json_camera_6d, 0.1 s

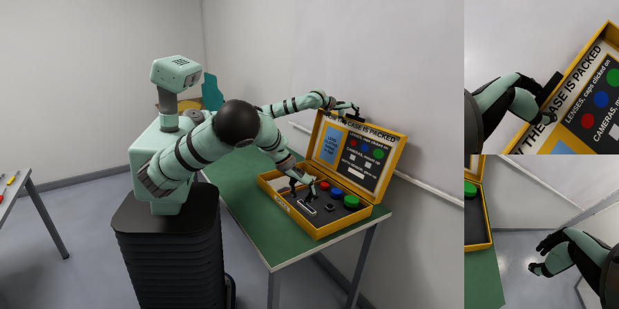R 223 137 786, 4 89 46, 86 20 -47, 26, tips 13 20 104, 18 58 105, 4 59 105. L 545 -163 1114, 54 72 43, -83 51 20, 44, tips 12 -11 105, 18 -68 105, 4 -68 105. Base. Camera 1556, -4 -89 -46
{"right": {"position": [0.223, 0.137, 0.786], "rotation": [0.506, -0.418, 0.755, 0.862, 0.200, -0.466], "gripper": 0.026, "thumb": [0.013, 0.020, 0.104], "index": [0.018, 0.058, 0.105], "middle": [0.004, 0.059, 0.105]}, "left": {"position": [0.545, -0.163, 1.114], "rotation": [0.079, 0.469, -0.880, -0.835, 0.514, 0.198], "gripper": 0.044, "thumb": [0.012, -0.011, 0.105], "index": [0.018, -0.068, 0.105], "middle": [0.004, -0.068, 0.105]}, "base": [0.000, 0.000, 0.000]}

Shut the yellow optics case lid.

{"right": {"position": [0.223, 0.137, 0.786], "rotation": [0.506, -0.418, 0.755, 0.862, 0.200, -0.467], "gripper": 0.027, "thumb": [0.012, 0.019, 0.105], "index": [0.018, 0.059, 0.106], "middle": [0.003, 0.059, 0.105]}, "left": {"position": [0.544, -0.161, 1.115], "rotation": [0.079, 0.468, -0.880, -0.836, 0.513, 0.198], "gripper": 0.044, "thumb": [0.012, -0.011, 0.105], "index": [0.018, -0.068, 0.105], "middle": [0.004, -0.068, 0.105]}, "base": [0.000, 0.000, 0.000]}
